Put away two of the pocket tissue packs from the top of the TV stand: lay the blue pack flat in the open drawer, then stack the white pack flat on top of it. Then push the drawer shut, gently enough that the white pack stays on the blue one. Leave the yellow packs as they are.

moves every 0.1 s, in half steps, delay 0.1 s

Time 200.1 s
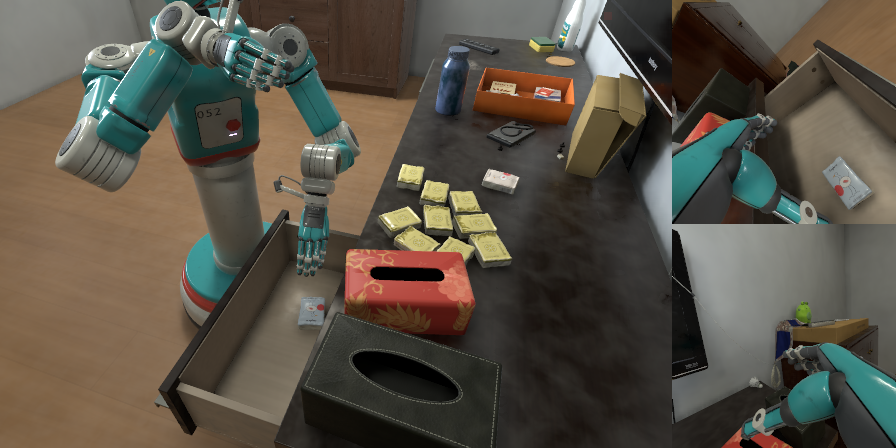C541 R485542374593535493506467406064t510492581i514569582m503570583r492570580l481569568e418570372 L486622378486599499500501600063t510519575i514419575m502418576r492418573l481423561e500609446

L542424528494482493500l500498498
L567452542490478489500
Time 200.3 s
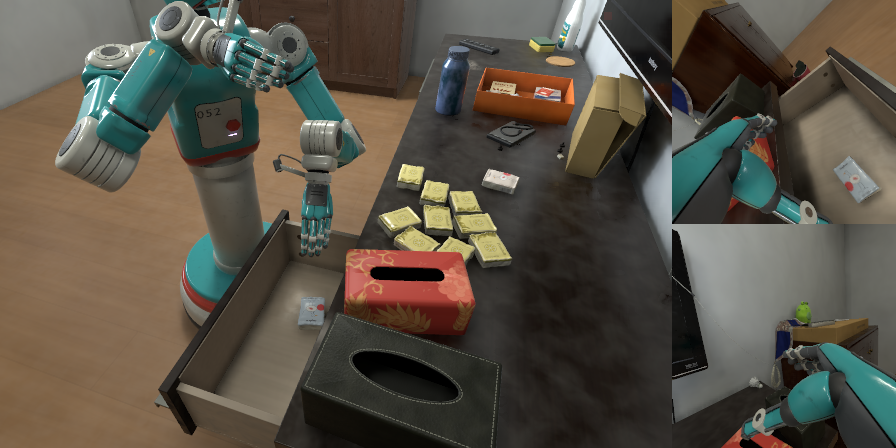C541 R485542374593535493506467406064t510492581i514569582m503570583r492570580l481569568e418570372 L489613380488599497495502600063t510519575i514419575m502418576r492418573l481423561e502606443

L584478552487472485500
L593492556485470484500
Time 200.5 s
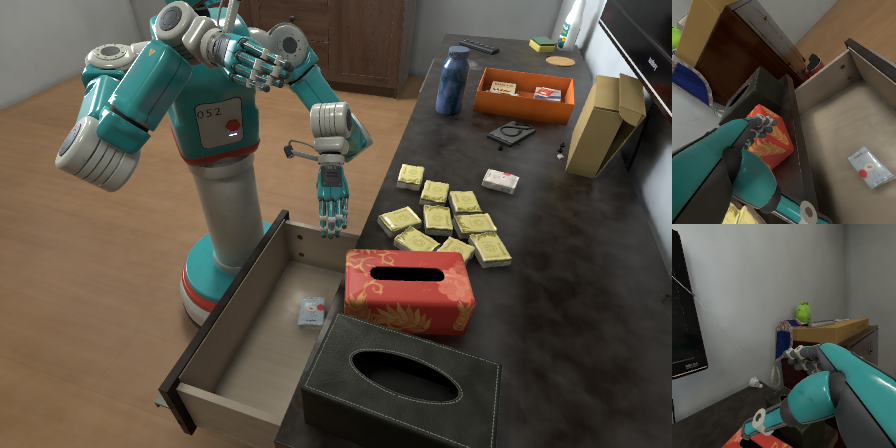C541 R485542374593535493506467406064t510492581i514569582m503570583r492570580l481569568e418570372 L497609385493599492486507599063t510519575i514418575m502418576r492418573l481422560e506605446

L595496557485470484500
L595496557486470483500
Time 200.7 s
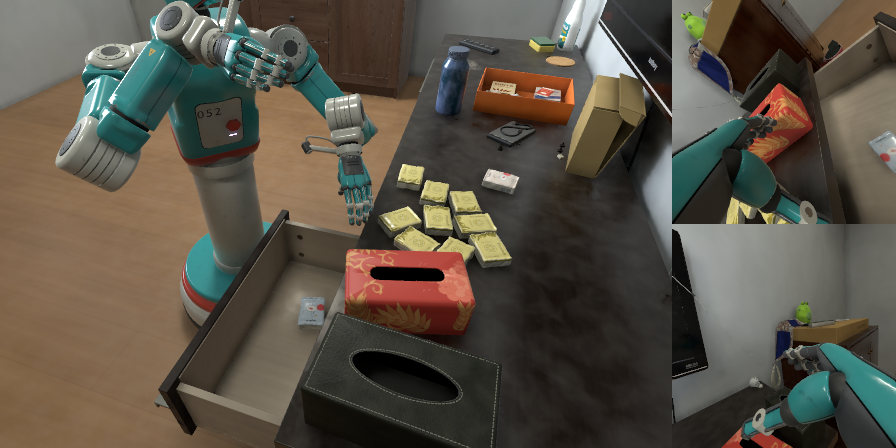C541 R485542374593535493506467406064t510492581i514569582m503570583r492570580l481569568e418570372 L507608390499599486476514596063t510519575i514418575m502418576r492418573l481422560e509604455

L595496557486470483500
L594498559487470485500
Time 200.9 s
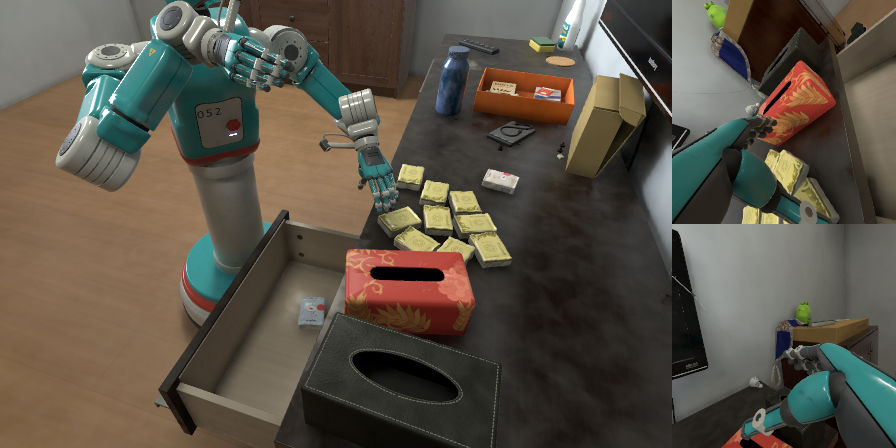C541 R485542374593535493506467406064t510492581i514569582m503570583r492570580l481569568e418570372 L518608396507598481466520592063t510519575i514418575m502418576r492418573l481422560e510603464

L594500559489470486500
L594500559493472490500
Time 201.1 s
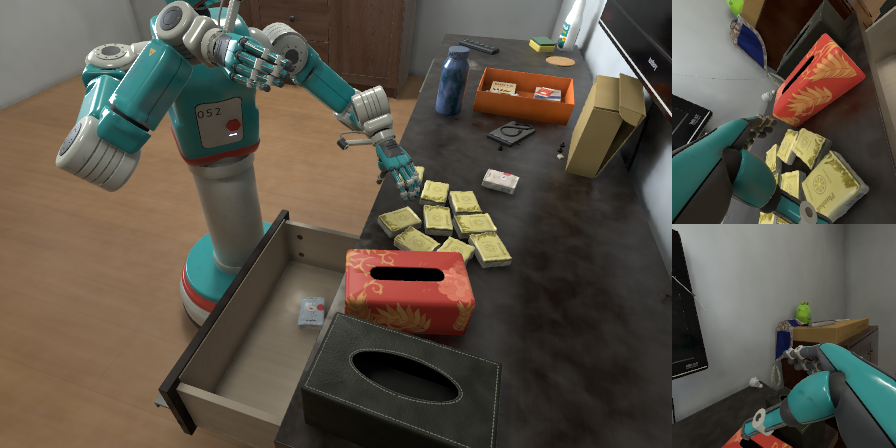C541 R485542374593535493506467406064t510492581i514569582m503570583r492570580l481569568e418570372 L528608402514596477458527587063t510519575i514418575m502418576r492418573l481422560e509601472

L595498557499472497500
L595500557503472503500
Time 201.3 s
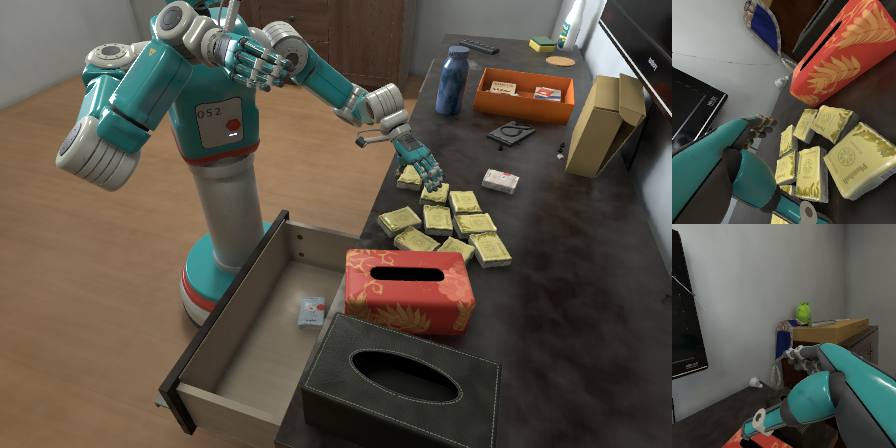C541 R485542374593535493506467406064t510492581i514569582m503570583r492570580l481569568e418570372 L539608408519595477450529581063t510519575i514418575m502418576r492418573l481422560e508600477

L592500558503472503500
L592500558503472503500
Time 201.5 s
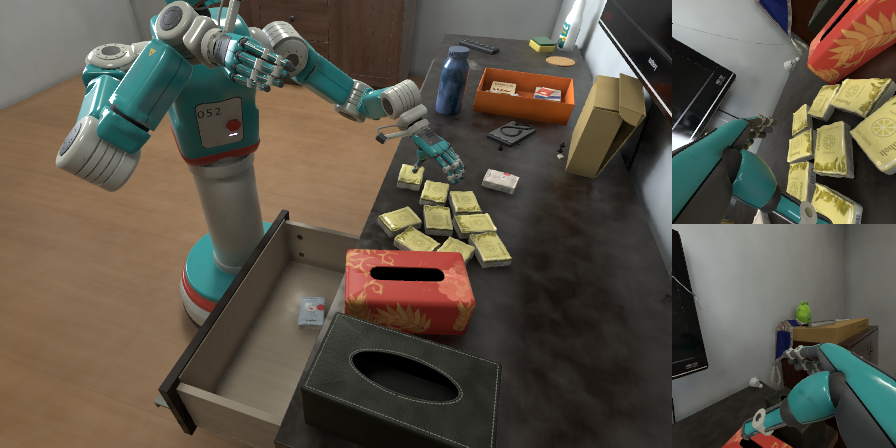C541 R485542374593535493506467406064t510492581i514569582m503570583r492570580l481569568e418570372 L549608414520596480441527576063t510519575i514418575m502418576r492418573l481422560e509598479

L594502559504472502500
L594504559504472502500
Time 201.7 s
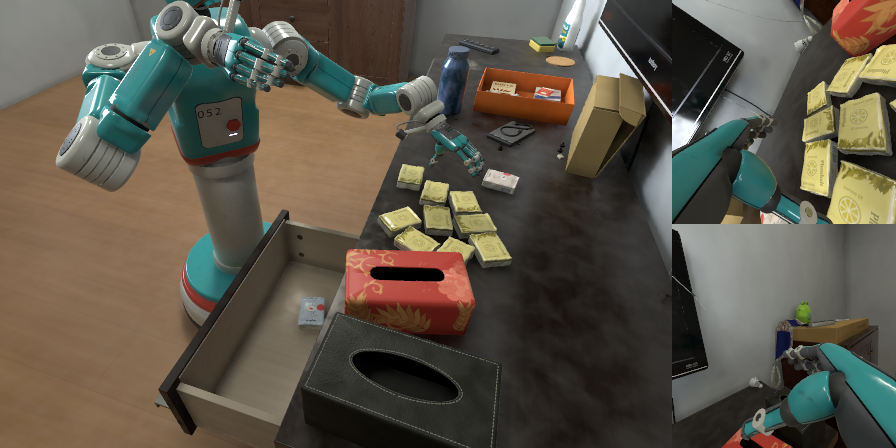C541 R485542374593535493506467406064t510492581i514569582m503570583r492570580l481569568e418570372 L559608420520597483433526570063t510519575i514418575m502418576r492418573l481422560e510597480

L592506558504472502500
L589510556500472500500
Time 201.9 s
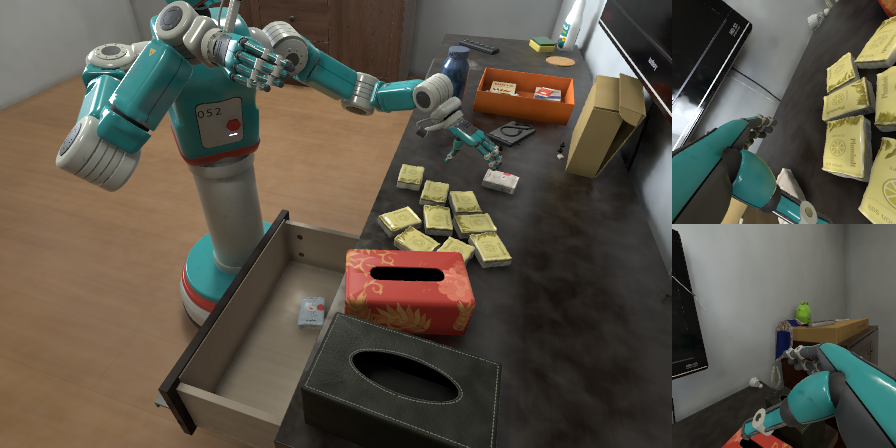C541 R485542374593535493506467406064t510492581i514569582m503570583r492570580l481569568e418570372 L570609426521597487426524563063t510519575i514418575m502418576r492418573l481422560e512594480

L583516554499474497500
L565518541500478496500
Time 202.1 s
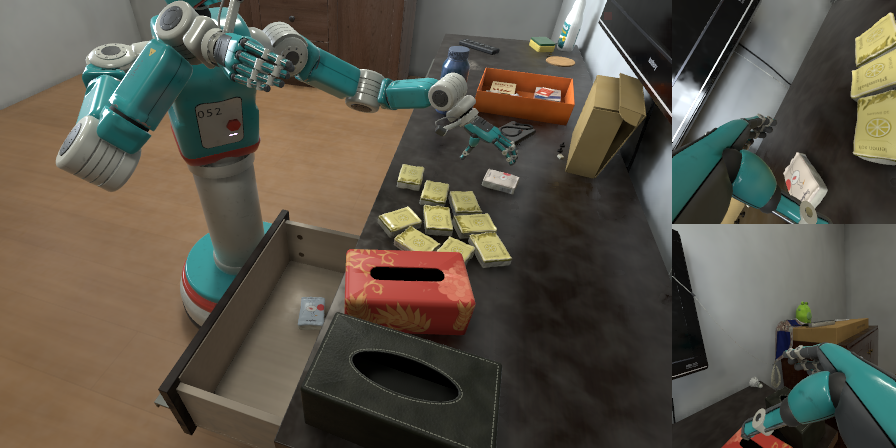C541 R485542374593535493506467406064t510492581i514569582m503570583r492570580l481569568e418570372 L579611432522597489420525555063t510519575i514418575m502418576r492418573l481422560e515592478

L544514529500484496500
L521506516500492496500
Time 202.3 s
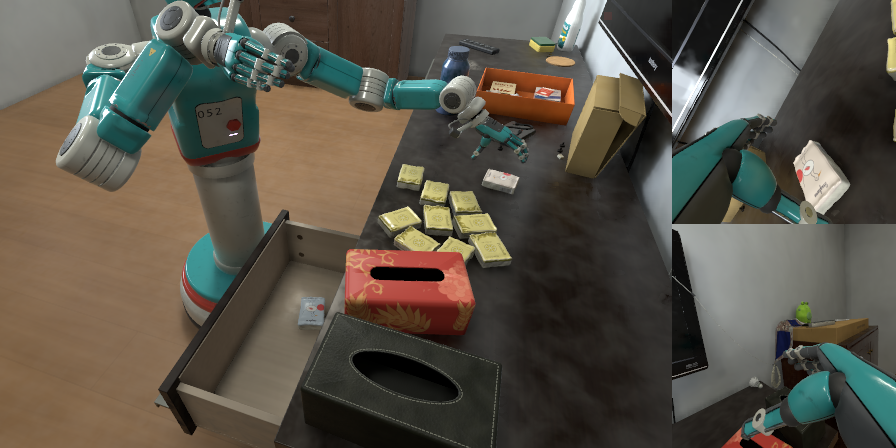C541 R485542374593535493506467406064t510492581i514569582m503570583r492570580l481569568e418570372 L586613436524597490417526549063t510519575i514418575m502418576r492418573l481422560e517591476

hold
hold
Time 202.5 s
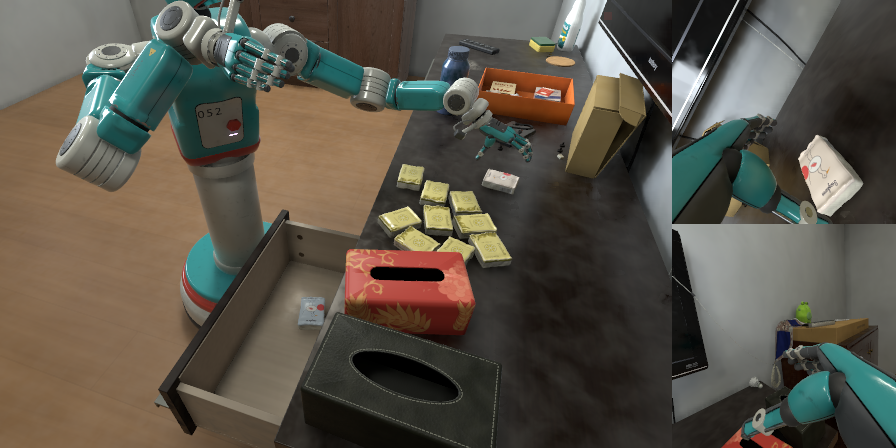C541 R485542374593535493506467406064t510492581i514569582m503570583r492570580l481569568e418570372 L588613437526596491416527547063t510519575i514418575m502418576r492418573l481422560e517590475

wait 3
L496498500
hold
hold
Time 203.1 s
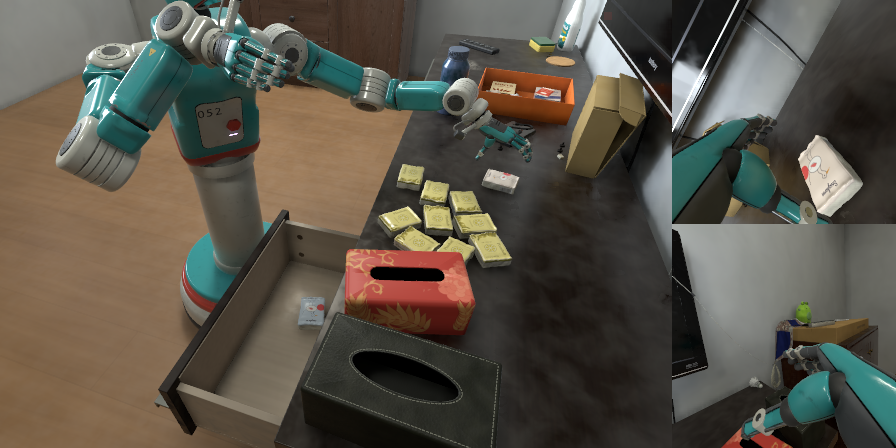C541 R485542374593535493506467406064t510492581i514569582m503570583r492570580l481569568e418570372 L588613437526596491416527547063t510519575i514418575m502418576r492418573l481422560e517590475

hold
L503510499502500510500
L508526497503500517500
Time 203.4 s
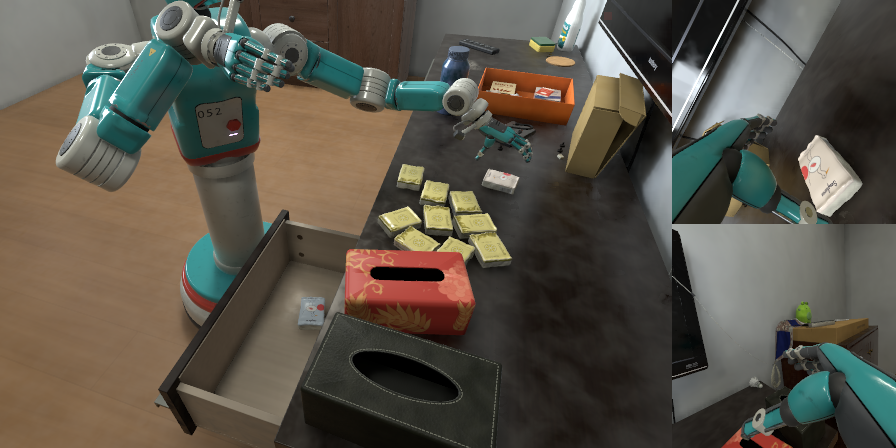C541 R485542374593535493506467406064t510492581i514569582m503570583r492570580l481569568e418570372 L588614437525596491416526547063t510519575i514418575m502418576r492418573l481422560e517590475

L510536498502500519500
L508540497501500516500
